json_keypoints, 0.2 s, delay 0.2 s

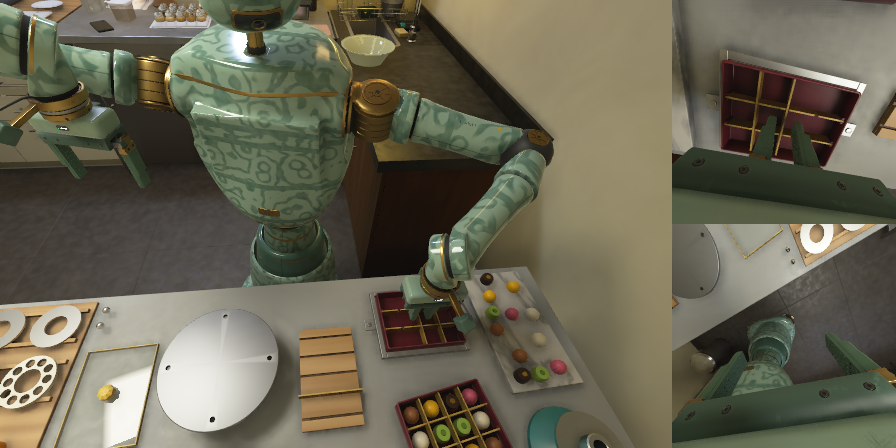R 343 -200 284, 0 1 -100, 0 -100 -1, 110. L 381 401 39, 0 0 -100, 25 -97 0, 22. Base. Camera 707 243 659, -66 -7 -75, -16 99 4
{"right": {"points": [343.4, -200.9, 404.4, 343.1, -135.2, 284.7, 343.3, -265.2, 284.0]}, "left": {"points": [381.6, 401.4, 159.1, 386.7, 380.8, 39.1, 375.9, 421.8, 39.0]}, "base": [0.0, 0.0, 0.000]}

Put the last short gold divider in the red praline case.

{"right": {"points": [343.4, -201.1, 404.3, 343.0, -135.4, 284.7, 343.2, -265.4, 283.9]}, "left": {"points": [402.6, 383.2, 191.3, 403.5, 361.9, 71.3, 401.5, 404.2, 71.2]}, "base": [0.0, 0.1, 0.000]}
